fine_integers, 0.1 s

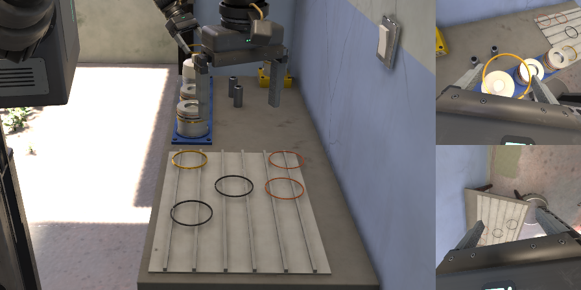R 416 -403 409, 0 0 -100, -97 -26 0, 110. L 489 579 206, 49 -52 -70, -73 -69 0, 100. Base. Camera 257 -1056 700, 17 86 -47, 98 -18 2
41607,-40292,40900,24949,-19082,25,11000,48870,57900,20566,24300,-10496,10134,9995,0,0,0

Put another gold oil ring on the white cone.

41647,-40283,40884,24944,-19079,22,11000,48716,60139,18148,24350,-10464,10114,9866,-2,1,-4
